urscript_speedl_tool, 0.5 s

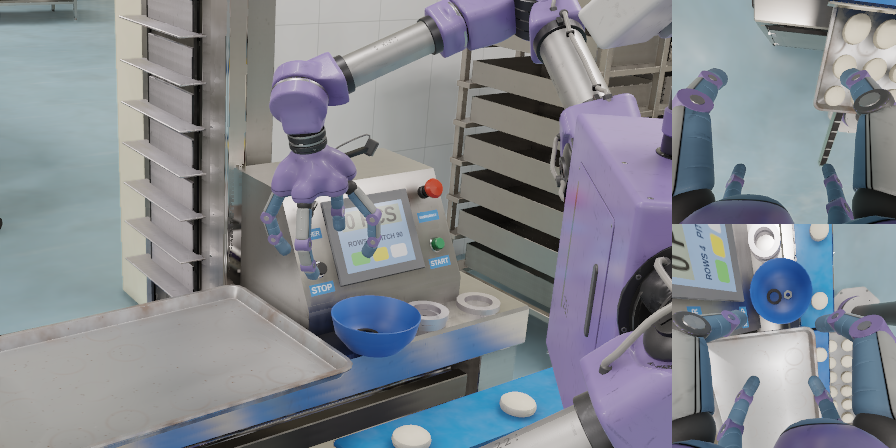R 10 556 1452, 19 97 15, -27 20 -94, 132, tips 0 -81 179, 71 0 179, 0 71 179, -71 0 179. L -372 753 713, 0 100 0, 9 0 100, 195, tips 0 110 179, 110 0 179, 0 -110 179, -110 0 179. Camera 766, 2 33 94, 100 -5 0

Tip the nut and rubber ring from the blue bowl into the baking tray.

speedl(in_tool([0.021, 0.014, 0.128, 0.21, 0.12, -0.38]), a=5) # right
rq_move(137) # right
set_thumb([0.000, 0.036, 0.000]) # right
set_index([-0.036, 0.000, 0.000]) # right
set_middle([0.000, -0.036, 0.000]) # right
set_ring([0.036, 0.000, 0.000]) # right
speedl(in_tool([0.000, 0.000, 0.000, 0.00, 0.00, 0.00]), a=5) # left
rq_move(0) # left
set_thumb([0.000, 0.000, 0.000]) # left
set_index([0.000, 0.000, 0.000]) # left
set_middle([0.000, 0.000, 0.000]) # left
set_ring([0.000, 0.000, 0.000]) # left
